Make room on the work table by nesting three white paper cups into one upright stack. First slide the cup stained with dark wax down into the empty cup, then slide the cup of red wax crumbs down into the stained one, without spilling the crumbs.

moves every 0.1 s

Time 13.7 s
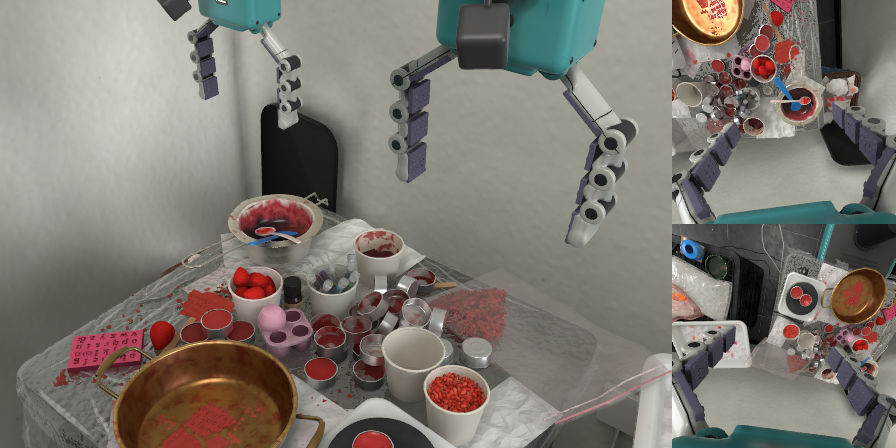C534 R524566352500600500421500561116e432465316 L471591443500600500421500561116e392482393

R499498500500500500467 L499498500
R498502506 L497498501
R497507515501500499500 L496498502
R495514527 L492499505
R494521538502499498500 L489499508
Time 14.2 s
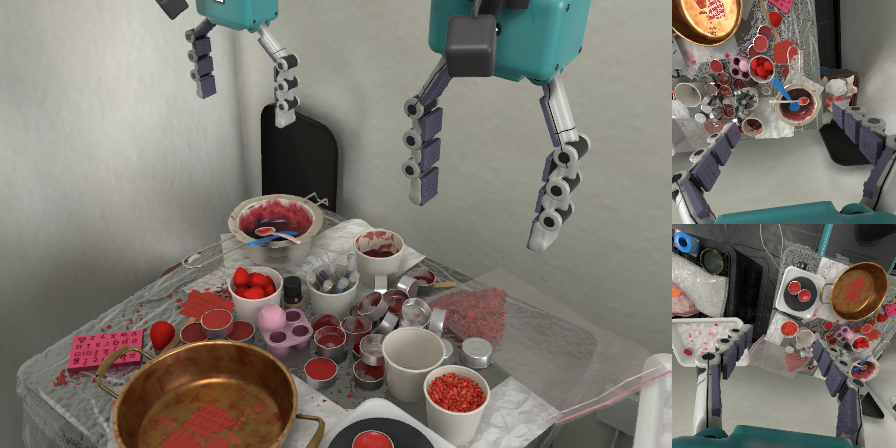C534 R524568356500600501421500561083e434465317 L470591443500600500421500561116e392481393

R493526548503499498500 L484499511
R492530555503499498500 L482498514
R492532558503499498500 L479498515
R491534560503499498500 L479498516
R491534560504499497500 L478499516
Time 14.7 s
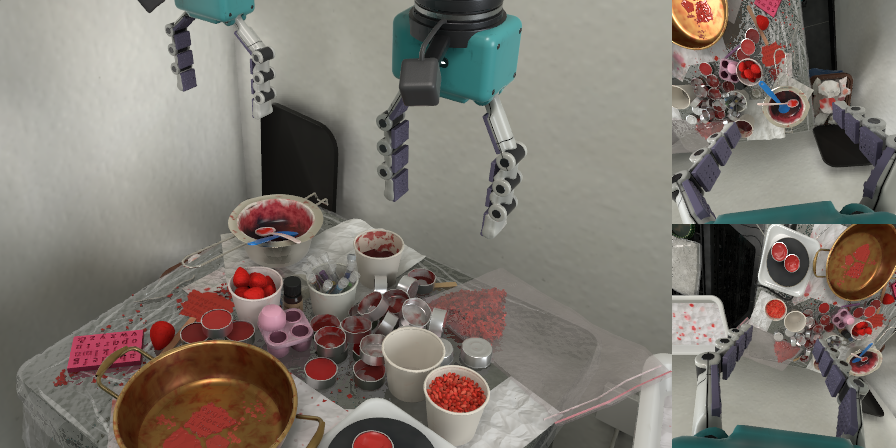C534 R520583381503600504420500560083e442468326 L463591450500600500421500561116e388480394

R492534561504499497500 L479499516
R492534561504499497500 L481499514
R492534561504499498500 L484498512
R492534560504499498500 L488498508
R491534560504499498500 L492498505
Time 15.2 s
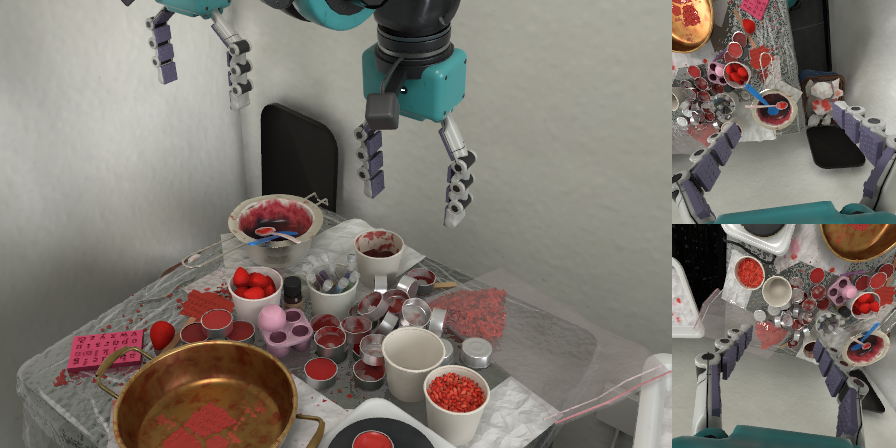C534 R517598406507599509419500559083e451476341 L456591455500600500421500561116e385479396

R492534560504499498500
R492534560504499498500
R492536558503499498500
R492538557503499497500
R493539553503499497500
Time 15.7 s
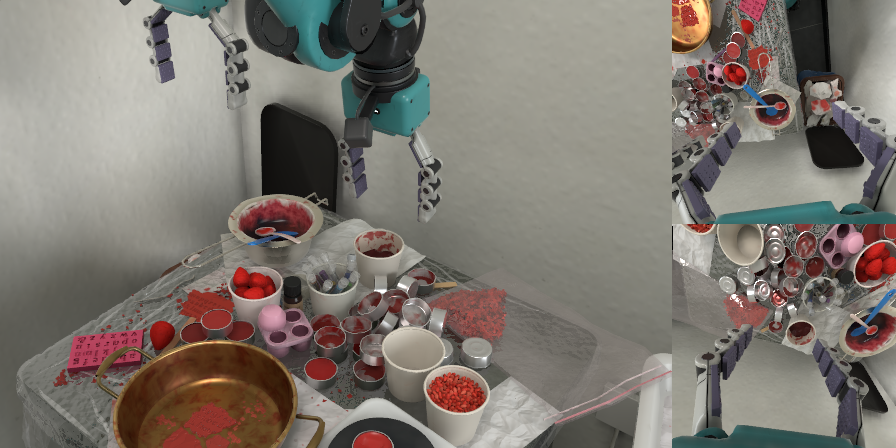C534 R514614431510599513419501558083e456489358 L455591455500600500421500561116e385479396

R493539547504499498500
R494534538
R496528530503499499500
R497519520
R498510510
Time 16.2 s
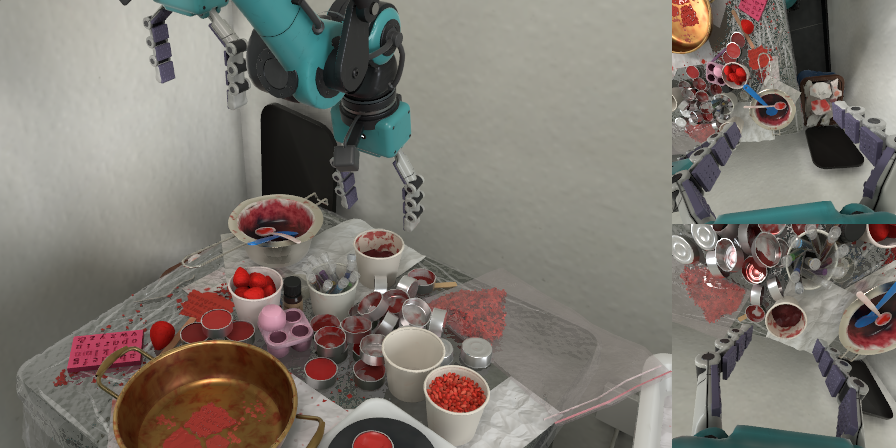C534 R512627445512598517418500557083e459502369 L455591455500600500421500561116e385479396

hold
R499499500
hold
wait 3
R499497499 L498497499
R499496499
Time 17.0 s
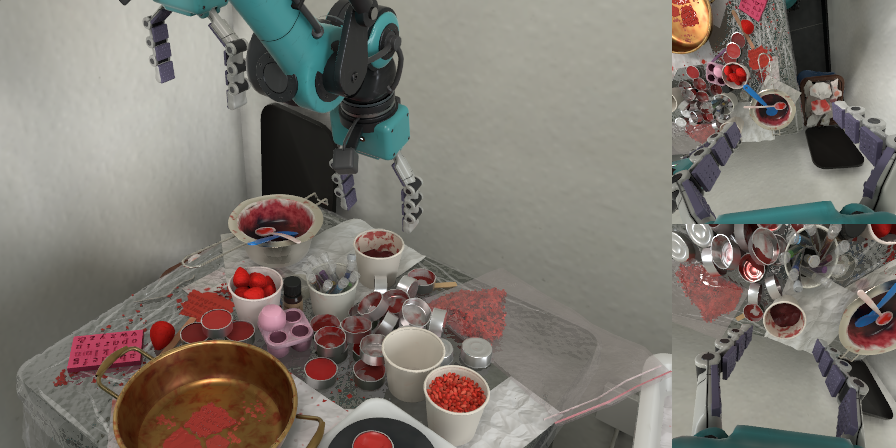C534 R512628446512598517418500557083e459503370 L455591455500600500421500561116e385479396

hold
hold
hold
R500500500
R500507500
R501515501
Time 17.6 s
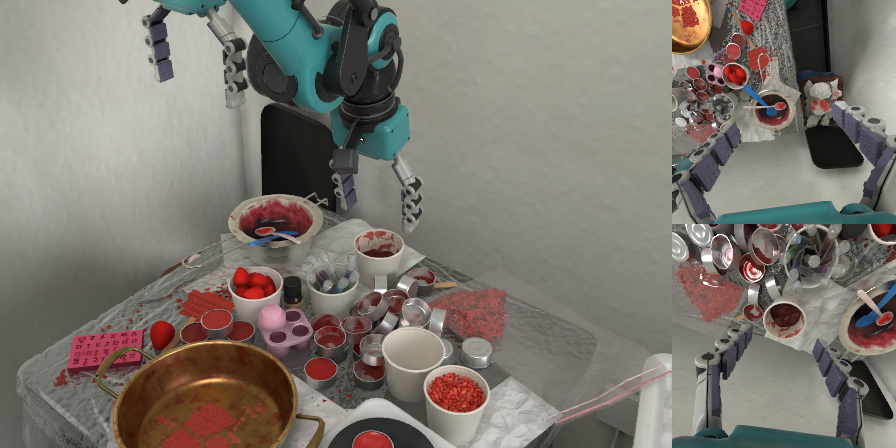C534 R512628446512598517418500557083e459503370 L455591455500600500421500561116e384478396

R501525501
R502529501
R501528500
R500522500
hold
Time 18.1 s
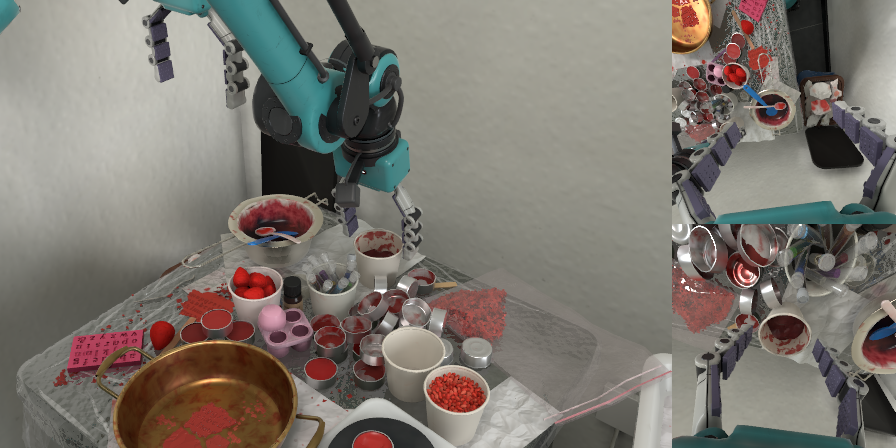C534 R512640446512598517418500557083e462511374 L455591455500600500421500561116e384478396

R499505500
hold
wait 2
R500498499500500500483
hold
hold
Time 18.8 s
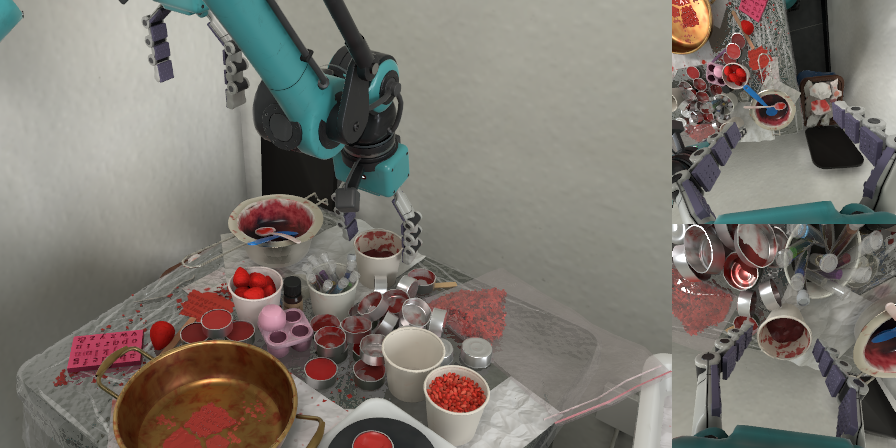C534 R512641446512598517418500557081e462512374 L455591455500600500421500561116e384478396

hold
hold
R499498500500500499497
hold
hold
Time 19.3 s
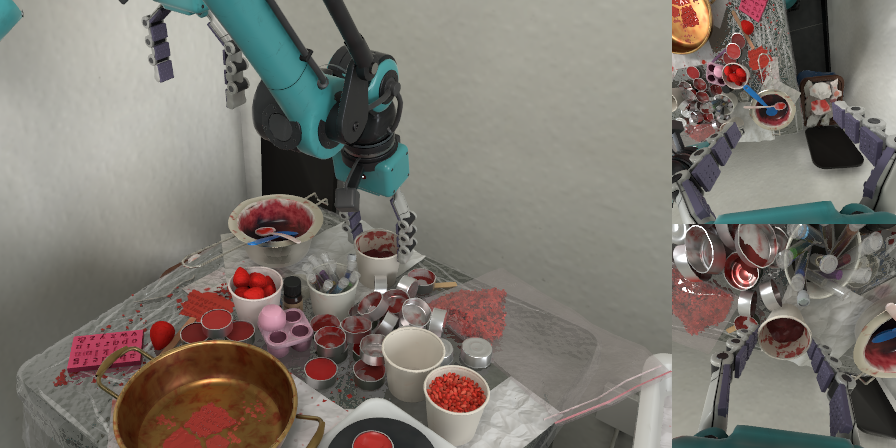C534 R512641446512598517418500557066e462512374 L455591455500600500421500561116e384478396

R499497500
R499490499
R500481499
R500468499
R500459499500499500500
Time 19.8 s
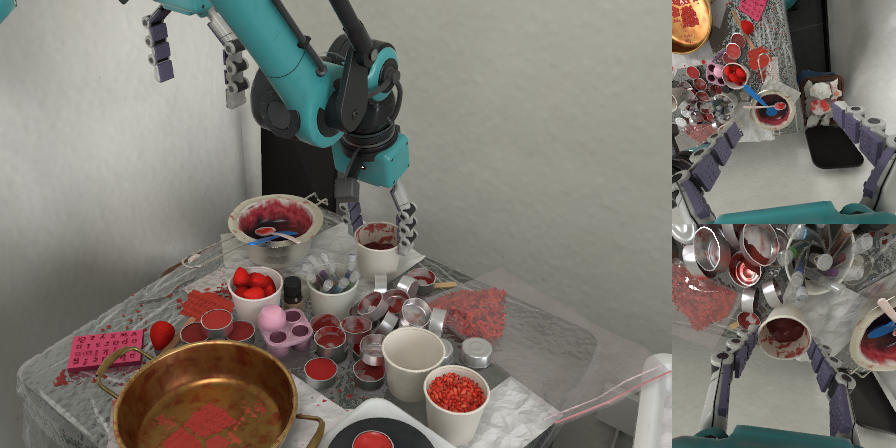C534 R512637446512598517418501557066e461508373 L455591455500600500421500561116e384478396

R499452497500497500500
R500450492500494500500
R502458480500492500500
R504470467501491500500
R506484452501491500500
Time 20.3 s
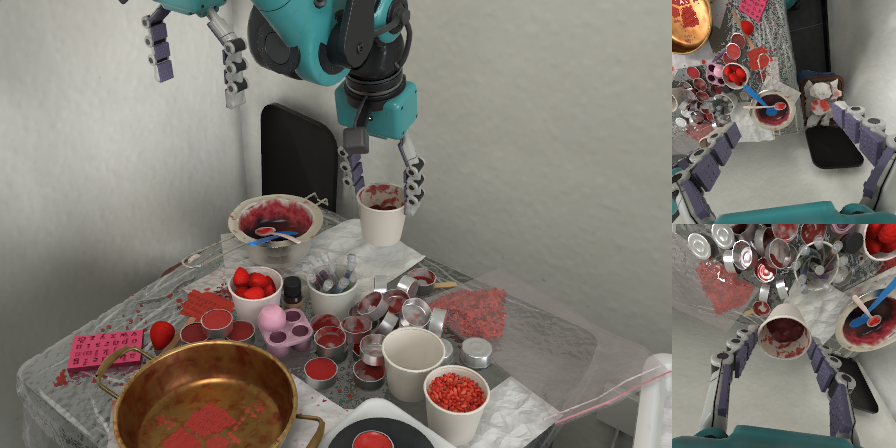C534 R513619441511598518413500550066e458496364 L455591455500600500421500561116e385478396

R507493443500490500500
R508497437500490500500
R508498436499490500500
R508498436500490500500
R507499437499490500500
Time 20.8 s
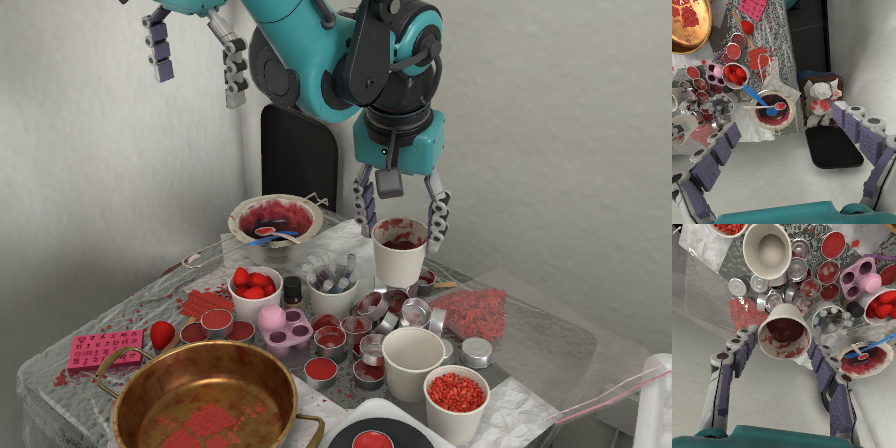C534 R517617416508598520407500537066e460487352 L455591455500600500421500561116e385479396

R507504443499490500500
R505509451499492500500
R504513464499494500500
R503514476
R501509487
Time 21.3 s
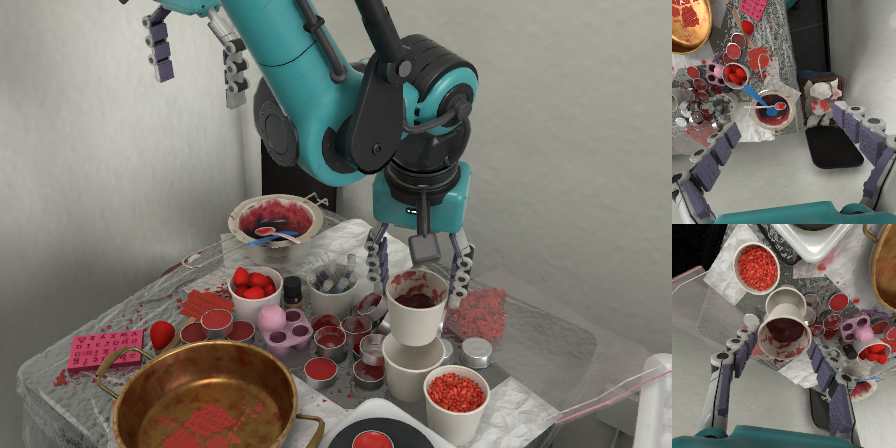C534 R520621397506598520404500527066e464486345 L455591455500600500421500561116e385479396

R500504494
hold
hold
hold
R499505500
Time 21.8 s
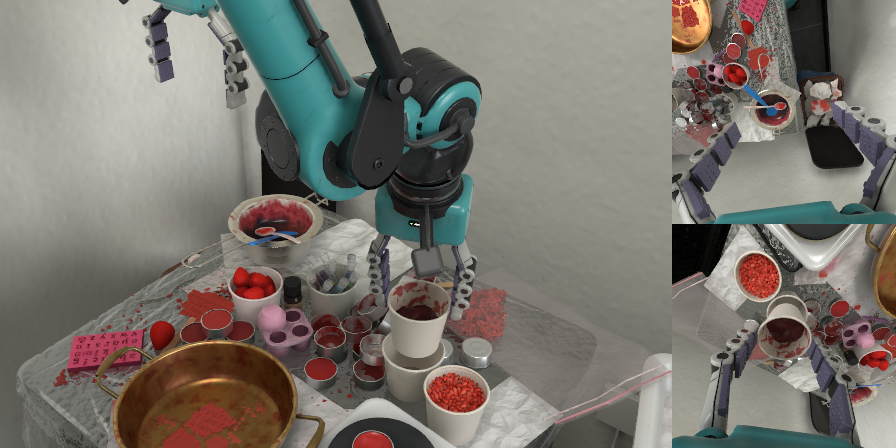C534 R520623396506598520404500527066e465487345 L455591455500600500421500561116e385479396

R499513500
R498521500
R498525501
R498525501
R498522500
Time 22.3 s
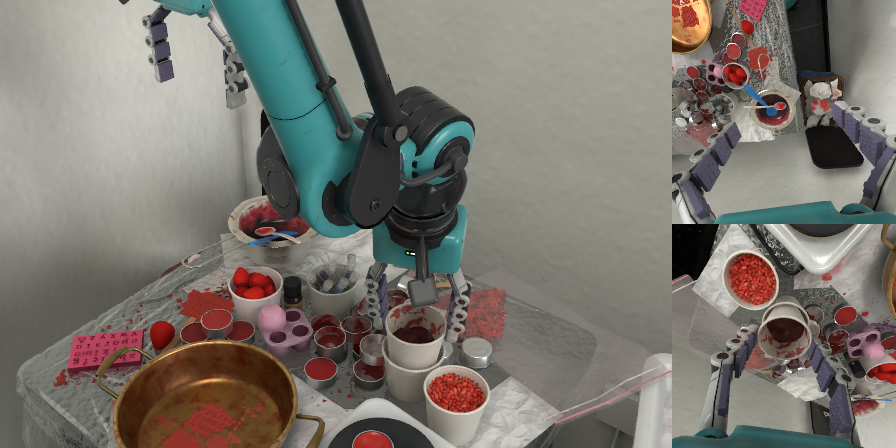C534 R520631396506598520404500527066e470493349 L455591455500600500421500561116e385479396

R499518500
R499513500
hold
hold
hold
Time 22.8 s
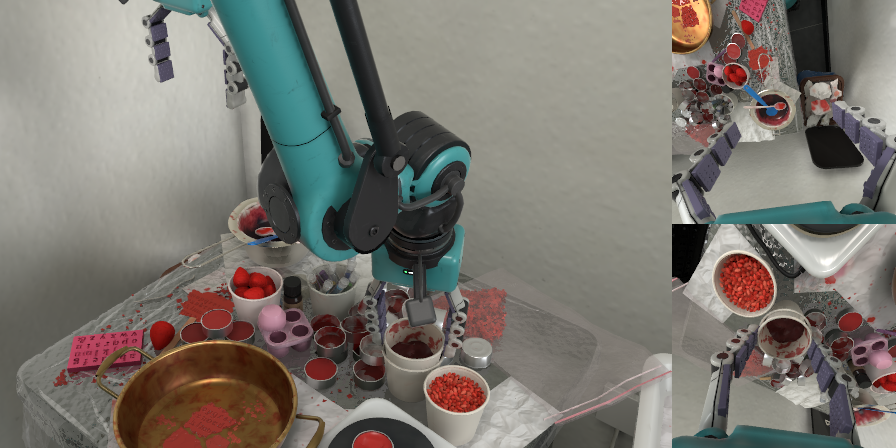C534 R520637396506598520404500527066e473497351 L455591455500600500421500561116e385479396

hold
hold
hold
R499499499500500500516
hold
hold
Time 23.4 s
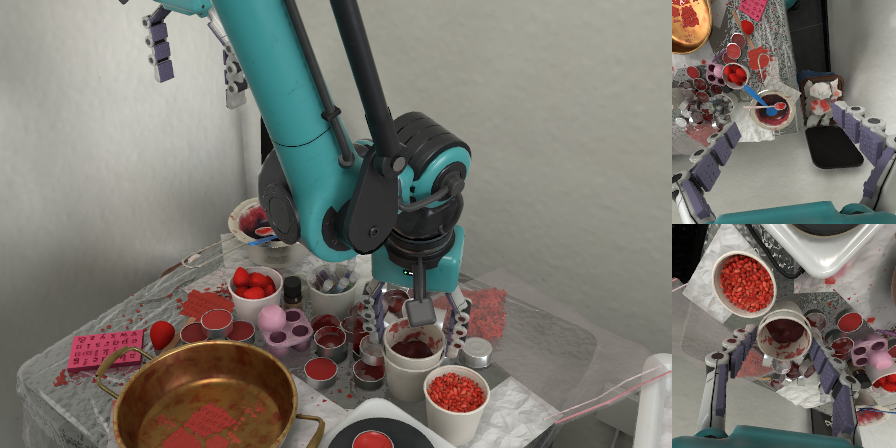C534 R520637396506598520404500527081e473497351 L455591455500600500421500561116e385479396

hold
hold
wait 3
R499488500500498500500
R500478499500495500500
R504472492500491500500
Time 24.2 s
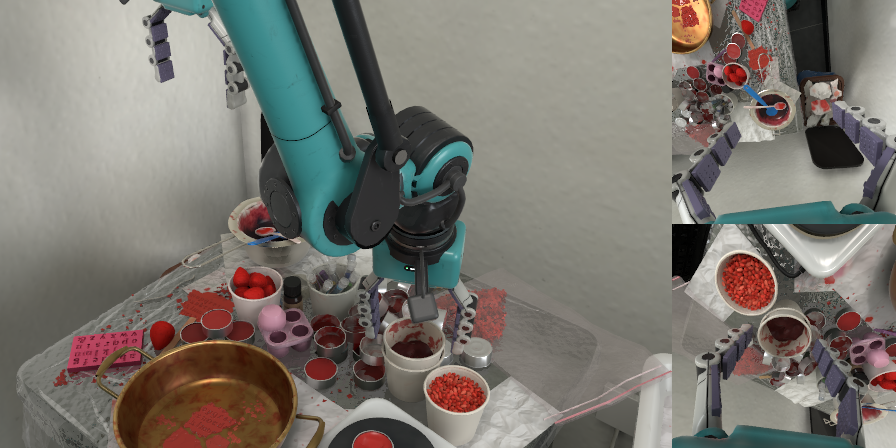C534 R520635396505598520403500525083e472495350 L455591455500600500421500561116e385479396

R509474484500487500500
R517484473501483500500
R522494466501481500500
R522500465500482500500
R518502470500485500500
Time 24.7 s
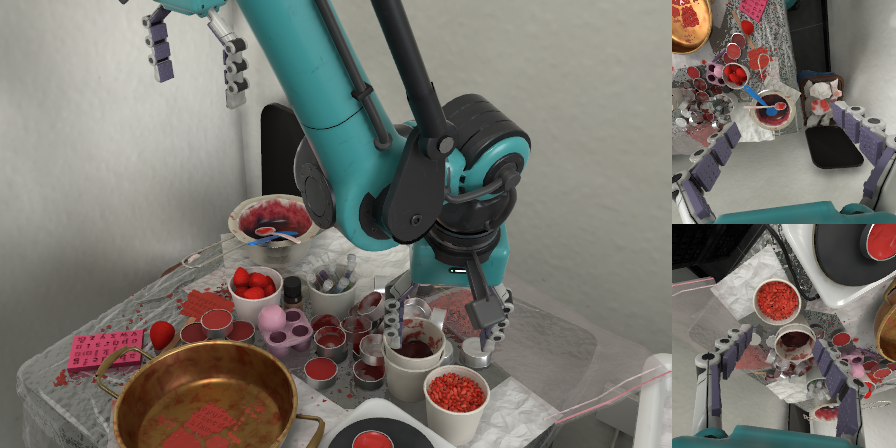C534 R526629387501598521400500505083e474492342 L455591455500600500421500561116e385479396

R511500481500490499500
hold
R501498497
hold
hold
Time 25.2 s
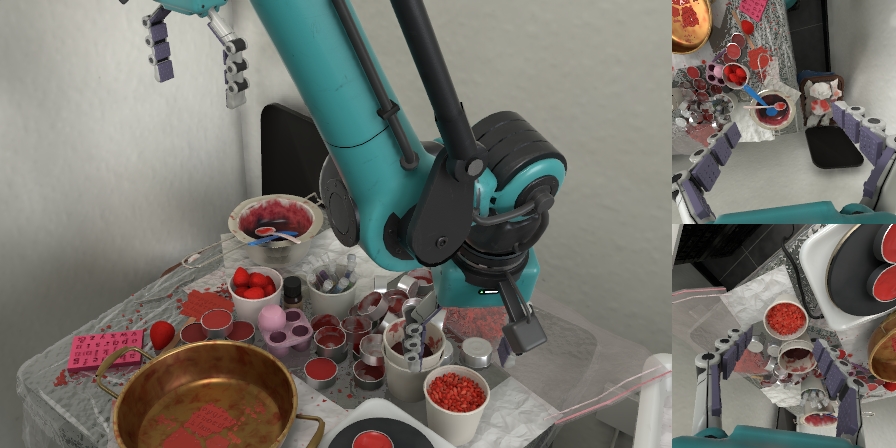C534 R530629381499598521400500493083e476493339 L455591455500600500421500561116e385479396

R499506500
R499514500
R499522500
R499526499
R499523499
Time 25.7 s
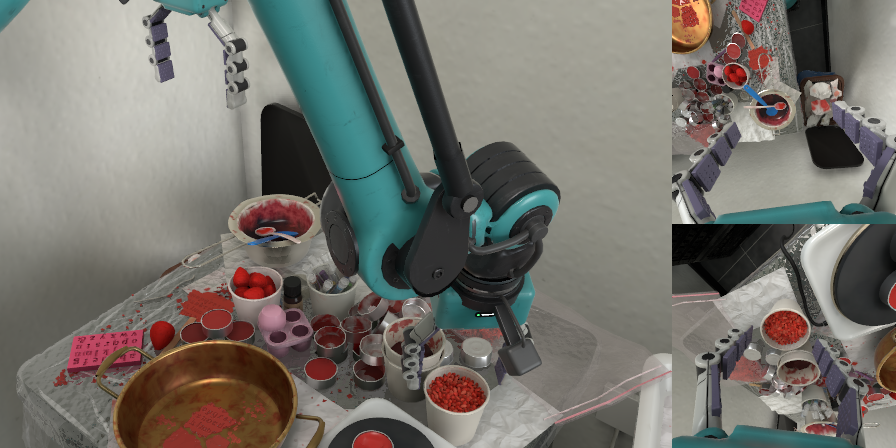C534 R530637381499598521400500494083e479498341 L455591455500600500421500561116e385479396

R499519499
R499510500
hold
hold
hold
R499498500500500500482
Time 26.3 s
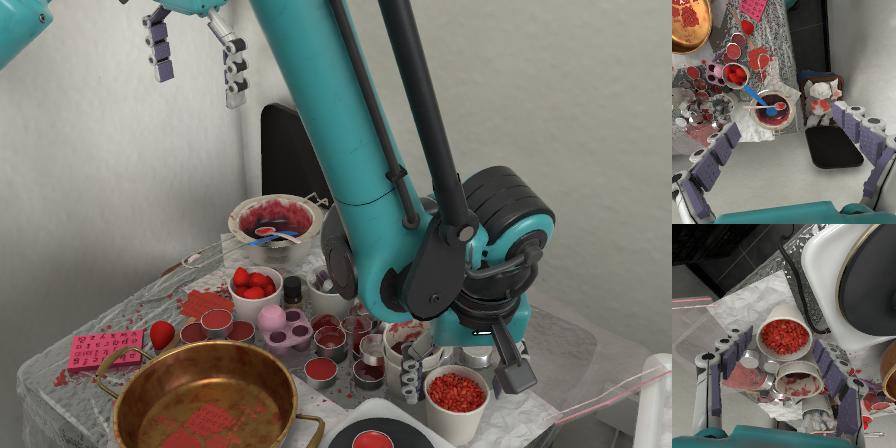C534 R530641381499598521400500494083e482502343 L455591455500600500421500561116e385479396

hold
hold
hold
R499497500500500500497
R499490500
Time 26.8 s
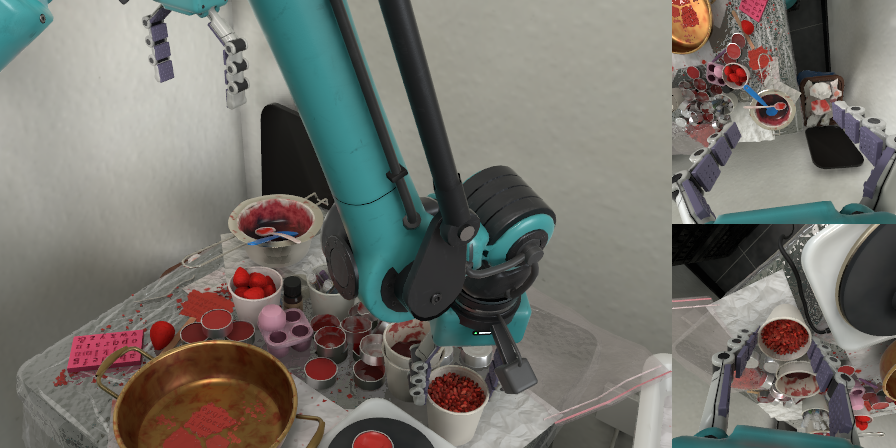C534 R530641381499598521400500494065e482502343 L455591455500600500421500561116e385479396

R499481500
R499469500
R498459500
R498452501
R496451503
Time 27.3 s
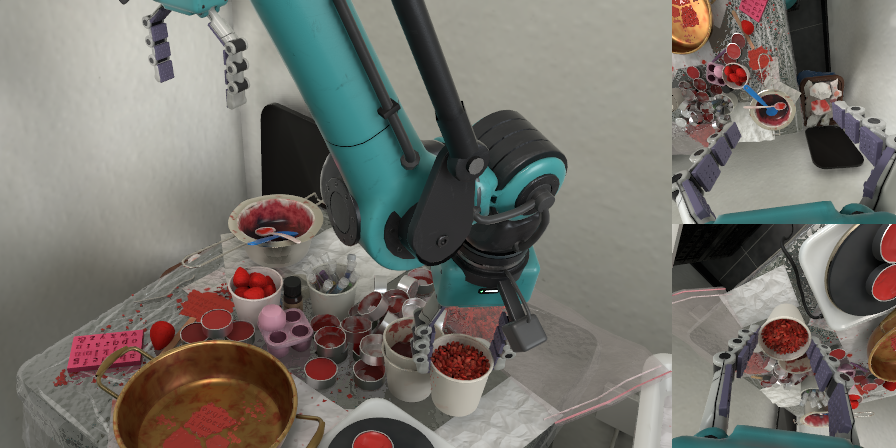C534 R530627381499598521400500493064e476493340 L455591455500600500421500561116e385479396

R491459512
R485470521
R480484530
R478495534
R479501532
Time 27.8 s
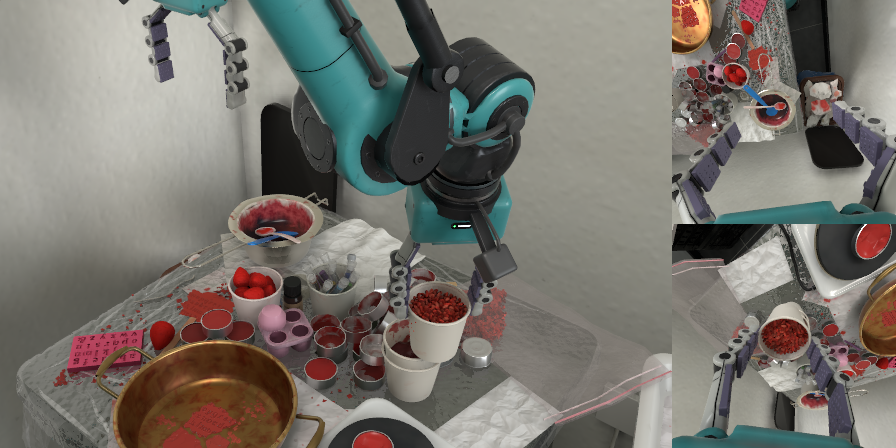C534 R523618391499598521400500494064e467485340 L455591455500600500421500561116e385479396

R483502525
R489501515
R494499507
hold
hold
hold
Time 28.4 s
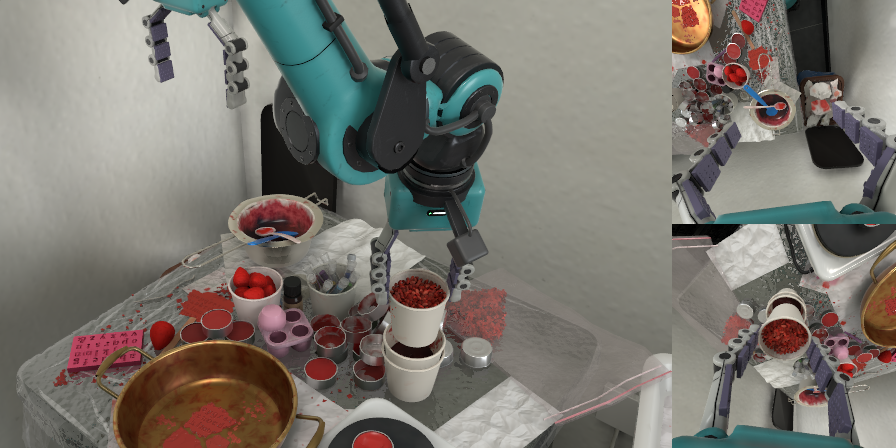C534 R520619396499598521400500494064e465486344 L455591455500600500421500561116e385479396

R499507500
R499516500
R499524500
R499526500
R499522499
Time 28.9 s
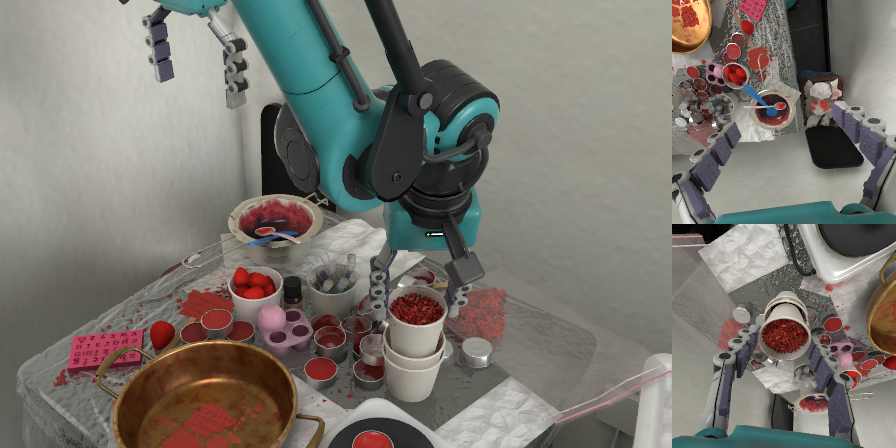C534 R520626396499598521400500494064e469491346 L455591455500600500421500561116e385479396

R499517499
R499509499
hold
R499500500
hold
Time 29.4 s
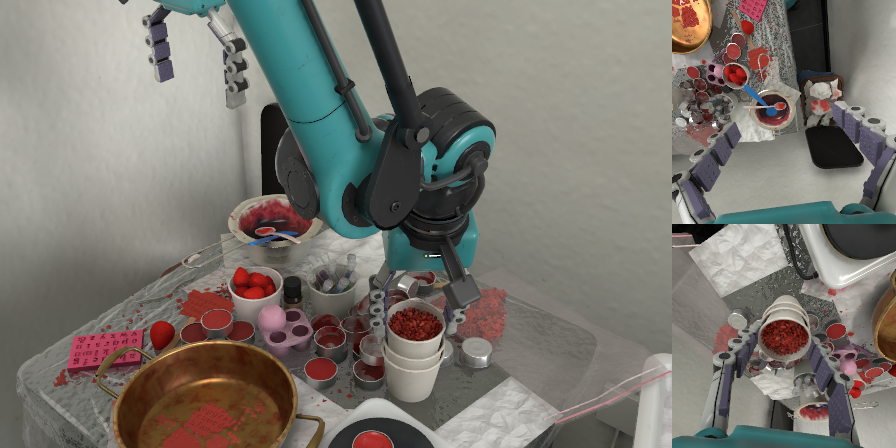C534 R520631396499598521400500494064e471494348 L455591455500600500421500561116e385479396

hold
hold
hold
hold
hold
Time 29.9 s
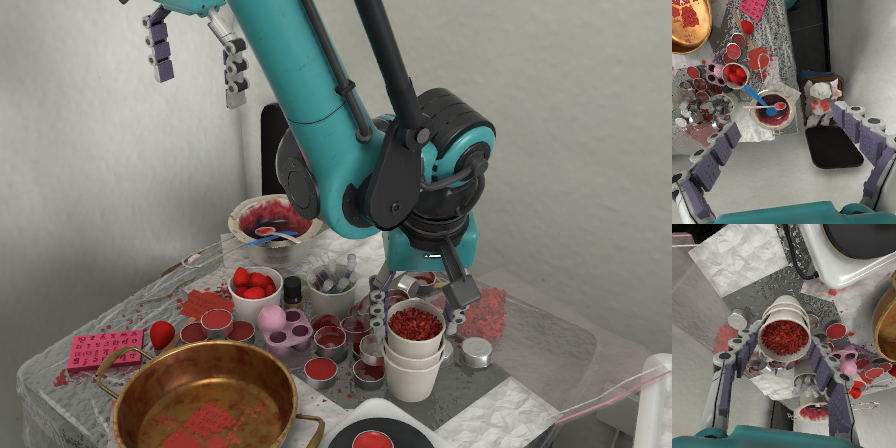C534 R520631396499598521400500494064e472494348 L455591455500600500421500561116e385479396

R499498500500500500540
R499498500500500500540
R499498500500500500540
R499498500500500500540
R499498499500500500533
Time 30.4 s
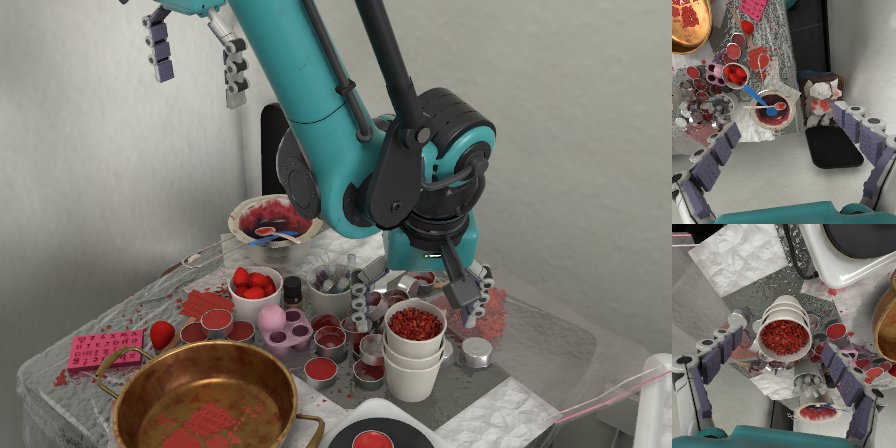C534 R520631396499598521400500494103e472494348 L455591455500600500421500561116e385479396

hold
hold
R499499500
R499497500
R499488500
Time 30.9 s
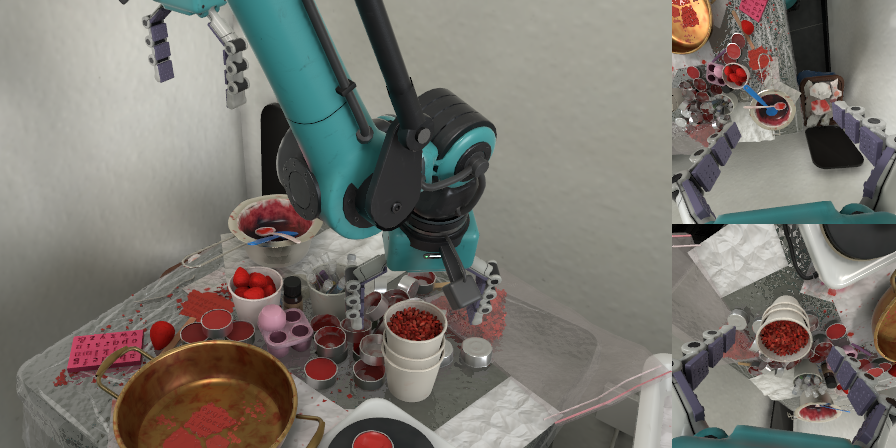C534 R520631396498598521400500494116e472494348 L455591455500600500421500561116e385479396

R500475498
R500461493
R500451486
R500447478
R500448472
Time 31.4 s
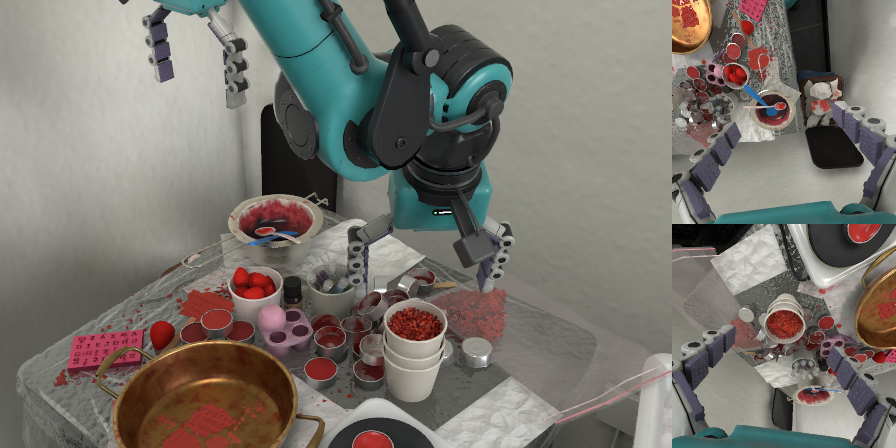C534 R520615391498598521400500493116e464484341 L455591455500600500421500561116e385479396

R500456472
R499465475
R499478484
hold
hold
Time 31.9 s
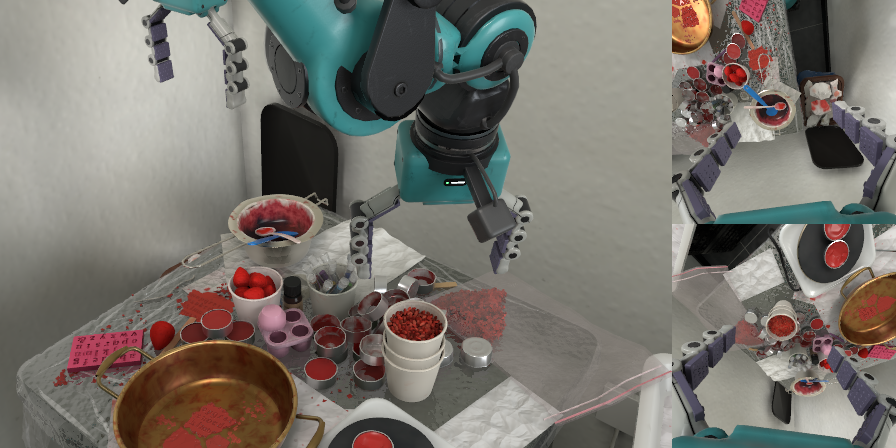C534 R520604384498598521400500494116e456476332 L455591455500600500421500561116e385479396

hold
hold
hold
hold
hold
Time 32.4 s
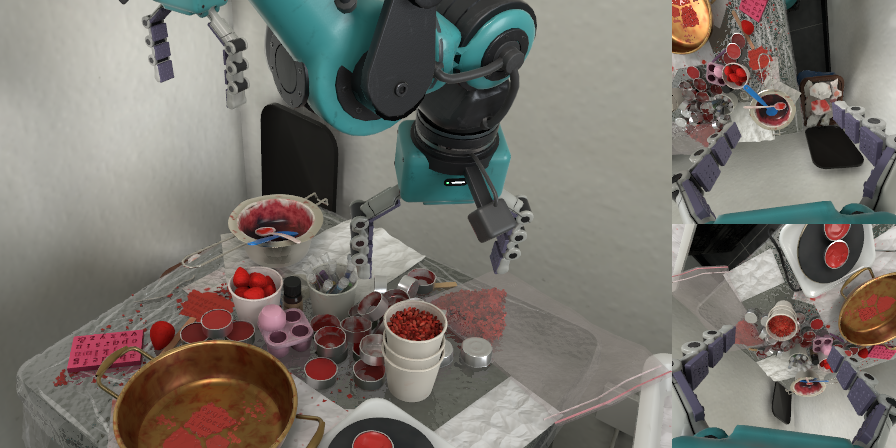C534 R520604384498598521400500494116e456476332 L455591455500600500421500561116e385479396

hold
hold
hold
hold
hold
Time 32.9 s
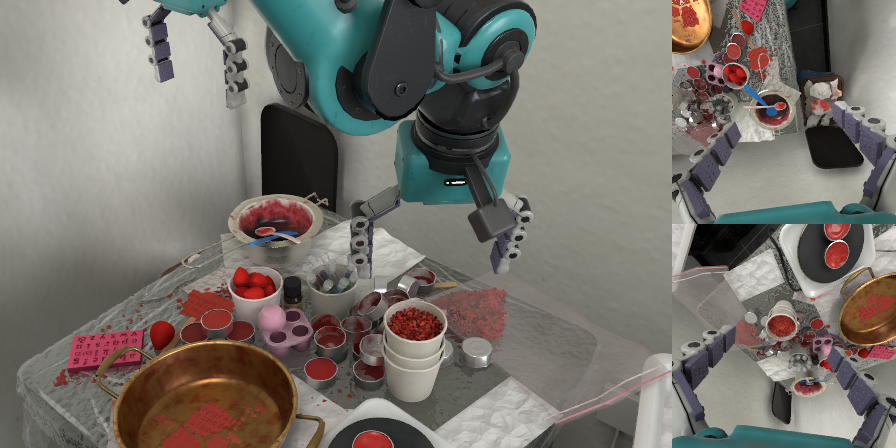C534 R520604384498598521400500494116e456476332 L455591455500600500421500561116e385479396

done
